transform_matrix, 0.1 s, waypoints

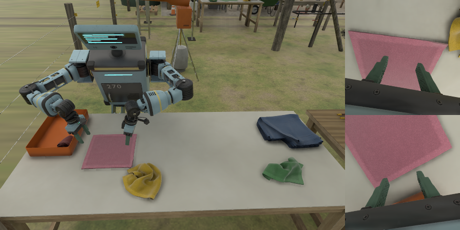R 472 -175 103, 0 25 -97, 95 -29 -8, 60. L 492 75 97, 1 -19 -98, 99 -11 3, 60. Base. Camera 1425 269 931, -81 5 -58, 5 100 1
right matrix: 0.301 0.954 -0.005 0.472 0.923 -0.290 0.253 -0.175 0.240 -0.081 -0.968 0.103; gripper: 0.060
left matrix: 0.112 0.994 0.011 0.492 0.975 -0.108 -0.192 0.075 -0.190 0.032 -0.981 0.097; gripper: 0.060
base: 0.000 0.000 0.000

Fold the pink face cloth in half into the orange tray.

right matrix: 0.178 0.984 0.000 0.475 0.960 -0.173 0.218 -0.153 0.215 -0.039 -0.976 0.094
left matrix: 0.106 0.994 0.013 0.487 0.976 -0.101 -0.193 0.065 -0.190 0.033 -0.981 0.089
